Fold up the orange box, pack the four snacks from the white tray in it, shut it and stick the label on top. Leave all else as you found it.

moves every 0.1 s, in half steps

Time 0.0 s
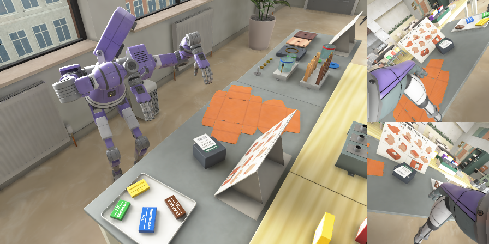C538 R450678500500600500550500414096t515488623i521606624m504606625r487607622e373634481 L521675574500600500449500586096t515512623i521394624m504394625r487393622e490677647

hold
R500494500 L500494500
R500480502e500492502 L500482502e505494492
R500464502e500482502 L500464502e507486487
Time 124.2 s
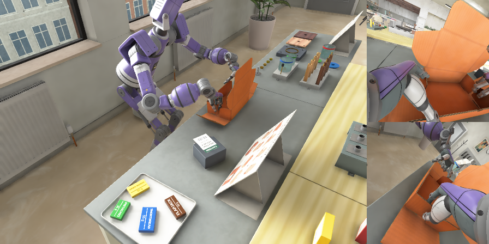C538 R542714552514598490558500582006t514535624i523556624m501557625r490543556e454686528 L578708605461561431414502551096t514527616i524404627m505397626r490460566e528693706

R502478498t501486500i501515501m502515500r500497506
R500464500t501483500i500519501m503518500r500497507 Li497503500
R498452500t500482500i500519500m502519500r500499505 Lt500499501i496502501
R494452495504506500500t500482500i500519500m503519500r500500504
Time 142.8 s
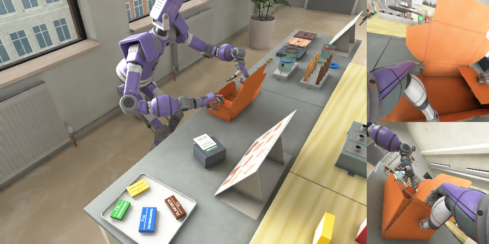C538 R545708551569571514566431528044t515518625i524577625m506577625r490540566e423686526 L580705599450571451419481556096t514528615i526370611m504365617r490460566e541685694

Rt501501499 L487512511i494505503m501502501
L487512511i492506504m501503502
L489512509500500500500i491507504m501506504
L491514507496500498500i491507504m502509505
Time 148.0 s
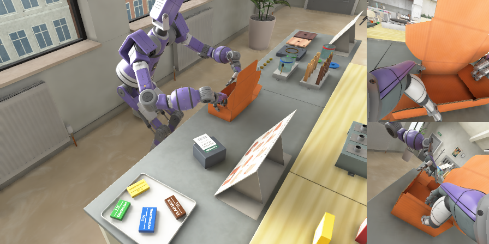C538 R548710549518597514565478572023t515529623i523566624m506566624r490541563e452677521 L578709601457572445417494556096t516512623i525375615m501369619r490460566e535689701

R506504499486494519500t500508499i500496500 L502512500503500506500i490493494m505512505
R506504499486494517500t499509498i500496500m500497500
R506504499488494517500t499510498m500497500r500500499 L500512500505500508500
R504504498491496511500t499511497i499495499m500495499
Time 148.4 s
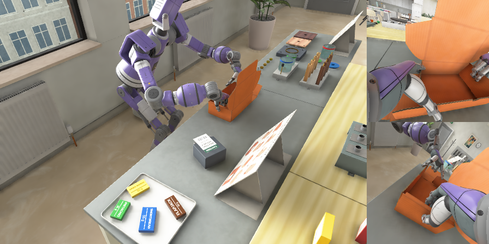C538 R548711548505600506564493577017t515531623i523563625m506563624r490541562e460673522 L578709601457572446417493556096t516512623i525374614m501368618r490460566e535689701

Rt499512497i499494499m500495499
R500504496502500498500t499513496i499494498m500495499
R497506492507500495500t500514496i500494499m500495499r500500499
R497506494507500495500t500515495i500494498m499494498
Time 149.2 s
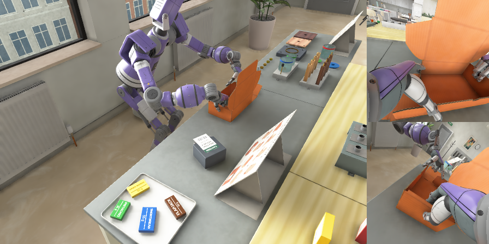C538 R547711547507599508563490577005t515538622i523558624m506558624r490541561e458673522 L578709601457572446417493556096t516512623i525374614m501368618r490460566e535689700

Rt500517494i499491497m500492497
Rt501519493i498490497m500491497
Rt501519492i498490496m500491496r500500499
Rt501521491i498489495m499490495
R504504500t501522491m499489495r500500499
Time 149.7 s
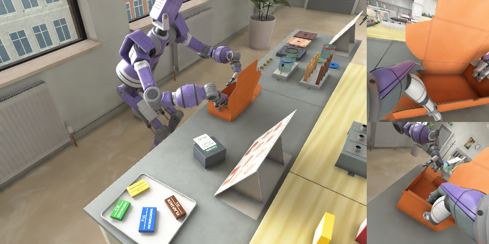C538 R547711547507599508563490577004t515539622i523557624m506557624r490542559e458673522 L578709601457572446417493556096t516512623i525374614m501368618r490460566e535689700

R504504500500500502500i498489496m499490495r500501498
R506506501498500504500t500517493i499492497m500493497r500501498
R508508503494500503500t499513495i499494498m500494498r500501498
R510510503492500505500t499510496m500495498
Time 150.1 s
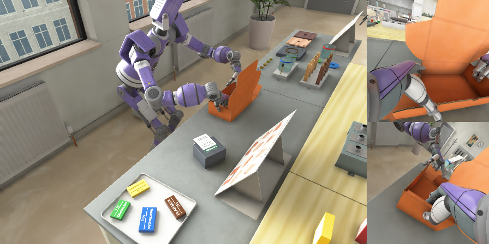C538 R547712547504600504563494577004t515538623i523557624m506557624r490543557e460673522 L578709601457572446417493556096t516512623i525373613m501367617r490460566e535689700

R510512501491498507500t499509497i499496498m500496498r500500499 Lt499498501i499498499m504499500
R510514501491498509500t499508498i499497499m500497499 Lt500495501i498497497m507499500
R510516503487500511500t498508498m500498500 Lt500494502i497495496m510499501
R508518503485500513500t499508498i500499500m500499500 Lt500494502i493496496m510502502
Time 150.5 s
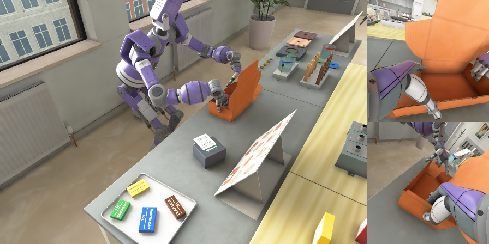C538 R548713547497600496563505578005t514536623i523557624m506557624r490543556e464671523 L578710601456572446417492556096t516507624i528370611m504362615r490460566e535689700

R506514505485500513500 Lt499494502i489497497m509507504
R506514505483500515500t500508498m500499500e526482506 Lt498496501i487500499m508511506
R506514505483500515500e529484509 Lt499494501i487501501m507512506
R504514504483500513500t500508498i500499500 Li487504502m507514507
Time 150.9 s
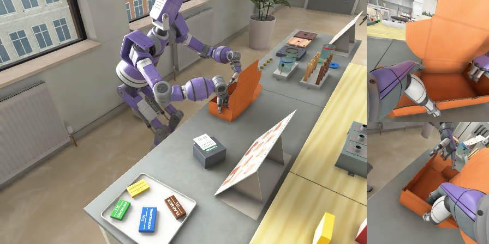C538 R549715547486598483561522576006t513536624i523557624m506557624r490543556e470668524 L578710601457572446417491555096t515503625i527371612m504363616r490460566e535689700

R504512504487500509500t500508497 Li487506504m507515508
R502508502493500507500 Lm506517509
R502506502498500504500m500500499 Li487506504m507519509
Rt501508498
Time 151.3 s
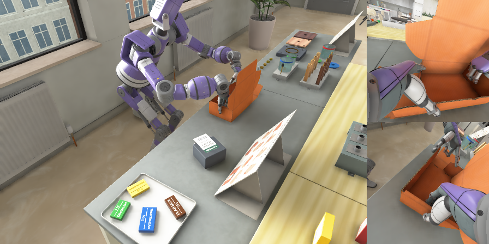C538 R549715547482596478560528575007t513535623i523557624m506557624r490543556e473667526 L578710601457572446417492555096t515503625i525375615m503367618r490460566e535689700

hold
hold
R502506502500500500500t502512496i499497499m500498500
R502508502498500502500t504525489i498490496m499491497r500500501
R502508504496500504500t506538478i497483492m499485492
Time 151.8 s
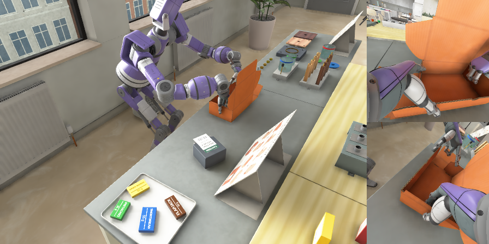C538 R549716547482596477560530574005t514536623i523556624m506556624r490543556e473667526 L578710601457572446417492555096t515503625i525377616m503367618r490460566e536689700

R502506504495500506500t506540477i497483492m499484492
R504508504493498505500i497483492m499484491
R504508504493498505500t506540476r500500499
R504510504491500507500
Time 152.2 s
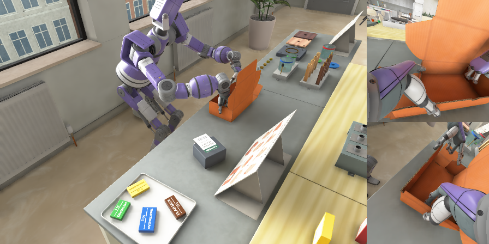C538 R549716547479594474559534573005t514536623i523555624m502557623r490543557e475666527 L578710601457572446417492555096t515503625i524377616m503367618r490460566e535689700

R504510504491500507500
R504512504491500507500
R504512504491502507500
hold
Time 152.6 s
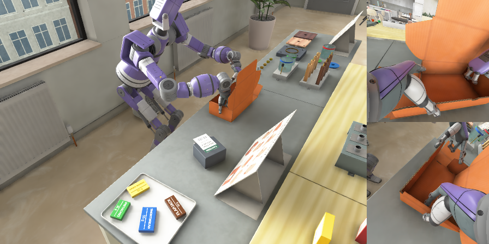C538 R549716547477593471558537572006t514535623i524554623m501556623r490543556e477666528 L578710601457572446417492555096t515503625i524378616m503367618r490460566e535689700

Ri497485494
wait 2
R502510504t504537482i495488495m504487494
R500508502498500504500t501530488i495492497m504490497
R498506502502500498500t500523491i496494498m504493498
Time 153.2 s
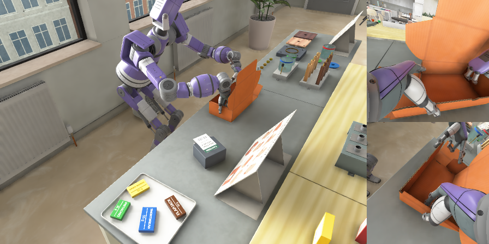C538 R549716547478593472559536572006t515535623i523555624m504556623r490543556e477666528 L578710601457572446417492555096t515503625i524378616m503367618r490460566e535689700

R498502500508500495500t499519493i499495498m502495499
R498498498515500489500t500517495i500496499m501497499
R498496496519500486500t500514496i500497499m501499500
R496492496524500482500t500513496
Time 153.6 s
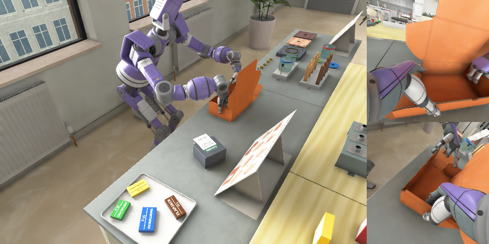C538 R549715547486597482561523576006t514536624i524556625m506557625r490543556e471668525 L578710601457572446417492555096t515504625i524378616m503367618r490460566e535689700

R496492496524500482500t500512496
R497492494524500482500t500511496i499497499m500499499
R497492494524500480500i499498499
R497492492524502480500m499500500
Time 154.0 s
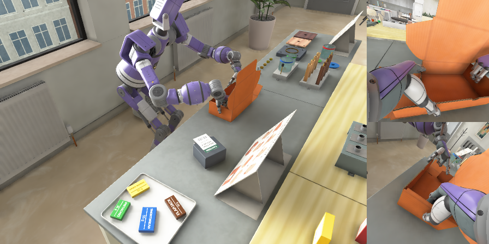C538 R548714547499600498562502578007t514535624i523557625m507557624r490544556e464672523 L578709601457572446417492555096t516503625i524378617m503368618r490460566e535689700

R497494492524502482500
R497496494523502484500t500511497m500499500
R498498496519500486500t500510497e476512498
R498502496513500491500
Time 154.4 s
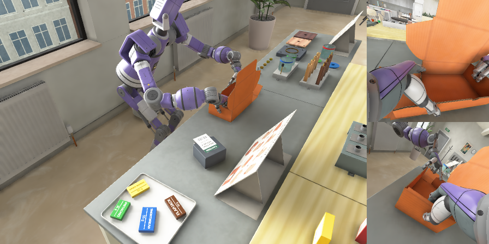C538 R548713546511598513561482577007t513536624i523557625m506558625r490543556e458675522 L578709601457572446417492555096t516503625i524379617m503368618r490460566e535689700

R500506498508500495500
R502508500i500496499m500497499
R502510500500502502500
R502512502t501511497
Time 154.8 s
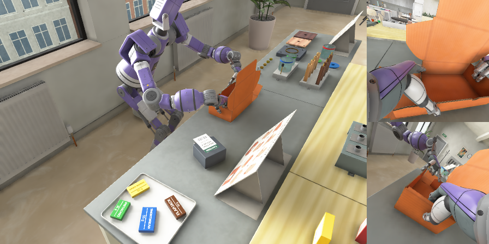C538 R548713546514598516561479576007t514536624i523557625m507557625r490543556e457676522 L578709601457572446417492555096t516503626i524379617m503368618r490460566e536689700

R502514500500500502500
Rm500499499
hold
hold
Rt502522491i498492497m499494497r500499501
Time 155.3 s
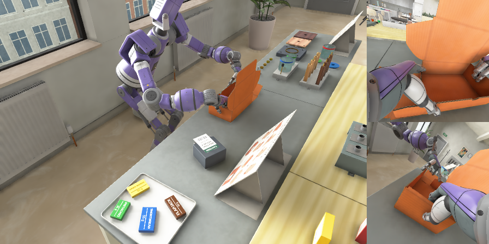C538 R548713546514598515561479577006t514535624i524556625m507557625r490543556e457676522 L578709601457572446417492555096t516503626i524379617m503368618r490460566e536689700

R502512500500502504500t505535482i497485494m498487493
R502512498499502506500t507543474i496481491m498483490
R502512500499500506500
R502512500497500506500i495481491m499483491
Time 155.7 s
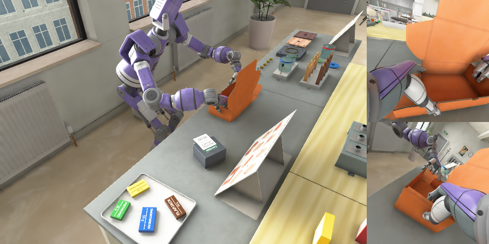C538 R549713546514598514562481576003t516537624i528554624m507555624r489543556e457675522 L578709601457572446417492555096t516502626i524379617m503368618r490460566e536689700

R500510500r500500499
R500510500499500506500m497484491
R502510500499500506500i496480490
R502510500497500506500
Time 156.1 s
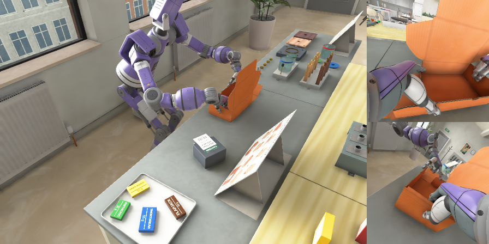C538 R548713546511599512562484577003t515538623i522556625m507556624r489544556e458675522 L578709601457572446417492555096t516502626i524379617m503368618r490460566e536689700

hold
R500510500498500504500
hold
R500510500499500506500
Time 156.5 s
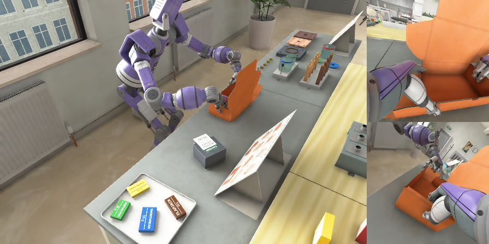C538 R548713546510599510562486577003t516538623i525555625m507556624r489544555e459674522 L578709601457572446417492555096t516502626i524379617m503368618r490460566e536689700

hold
hold
R498512498500500502500t505539477i495482491m498485492
Rt503532484i495486494m498489495
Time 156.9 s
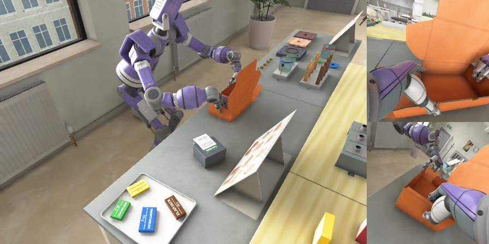C538 R548713546509599509562487577003t516538623i523555625m508556624r489544555e459674522 L578709601457572446417492555096t516502626i524379617m503368618r490460566e536689700

Rt502525489i499490496m498492497
R500510498t501517493i503495498m498496498
R500512498t500511497i501497499m499498500
R500514500t499509497i500498499m499499500
R500518500t499506498m500499500
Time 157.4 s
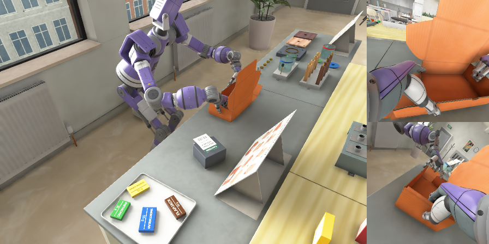C538 R548713546509599509562487577005t515537624i523557625m506557625r489544555e459674522 L578709601457572446417492555096t516502626i524379617m503368618r490460566e536689700

R500522498t499505499i500499500m500500499r500499502
R498526498t499504499r500499503
R498530498499502506500t500503499i500499500r500498505
R498534498i500499500m500499500r501498506
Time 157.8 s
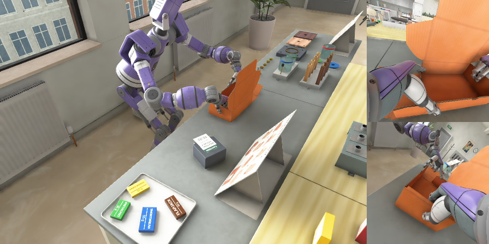C538 R549713546510599508562487577007t515536624i523557625m506558625r489543555e459674522 L578709601457572446417492555096t516502626i524378617m503368618r490460566e536689700

R498536498t500502500 Li500493495m502498499
R498538498501500508500r500499507 Li499493495m503497498
Li498493495m505496498
R498532498 Lt499497500i495493494m506500500
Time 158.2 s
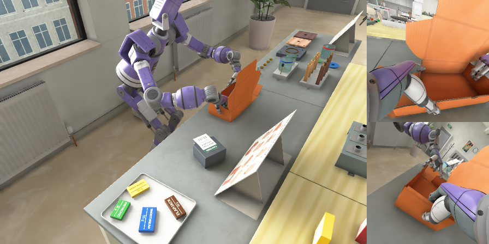C538 R549714546511599508562487577007t515535625i523557626m506558625r490541556e458674522 L577710601456572446417491556096t516501626i526375614m503364616r490460566e535689700

R498528500503498508500i500500499r500500507 Li493493494m506503502
R498522500505498507500m500499500 Lt500495501i491493494m506508505
R498518500505500507500i500499500
R500518500t500501499 Li499500500m500506504
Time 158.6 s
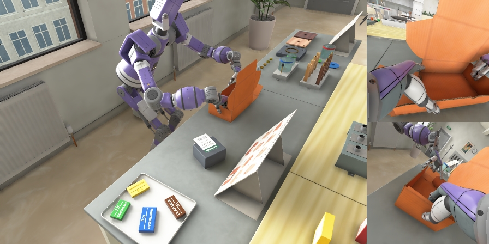C538 R548713546511599509562486577008t515536625i523559625m507558626r490541559e458675522 L578710602456572446417491555096t516498626i525371612m503362614r490460566e535689700

Rr500500505 Li498499499m501511506
R500524500 Li498498498m502516509
R498530500499500508500 Li496496496m503519509
R498534500m500499499 Li494495495m504519509
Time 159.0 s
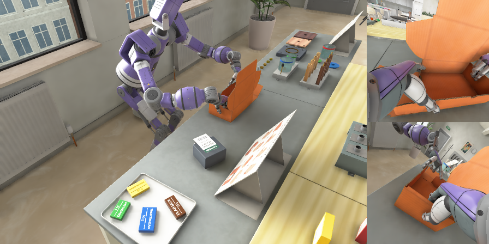C538 R549713546511599510562485577008t515535624i523558626m507558626r490541559e458675522 L578710601456572446417491556096t516498627i526374613m503364615r490460566e536689700

R498538500499498510500 Li493493494m506519509
R498540500499498510500
hold
R496534500
